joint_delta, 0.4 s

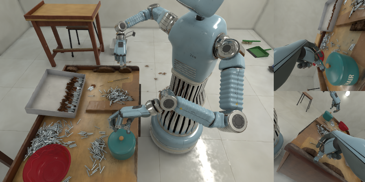R joints -50 59 45 122 -69 60 118, 262 -392 75, -10 -9 -99, 69 71 -13, 44, tips 16 59 127, 25 119 127, 6 119 127, -9 63 71, -20 61 63. L joints 49 42 -31 111 36 -58 -11, 635 43 139, 47 23 -85, -55 83 -7, 39, tips 16 -61 127, 26 -117 127, 7 -117 127, -9 -63 72, -21 -61 62. Torso joints 264. Camera 855 366 782, -48 -50 -72, -72 69 0

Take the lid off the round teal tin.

R509541439543377452616500t500500500i500500500m500500500r500500500l501500500 L478493487448495561470484t500492500i500509500m500509500r500500500l500500501
